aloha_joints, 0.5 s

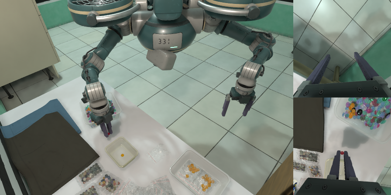R joints 56 36 -48 72 58 -99 -27, 414 -254 58, 1 0 -100, -78 63 -1, 11. L joints 45 65 -53 108 72 -91 37, 307 295 56, 0 0 -100, 0 100 0, 80. Torso joints 62. Camera 886 -41 692, -73 -6 -68, -4 100 -5
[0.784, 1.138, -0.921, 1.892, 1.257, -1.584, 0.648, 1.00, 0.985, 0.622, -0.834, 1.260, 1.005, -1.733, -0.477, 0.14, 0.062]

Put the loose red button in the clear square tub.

[0.782, 1.137, -0.922, 1.890, 1.254, -1.581, 0.647, 1.00, 0.741, 1.160, -0.720, 1.894, 1.305, -1.721, -0.355, 0.00, 0.063]
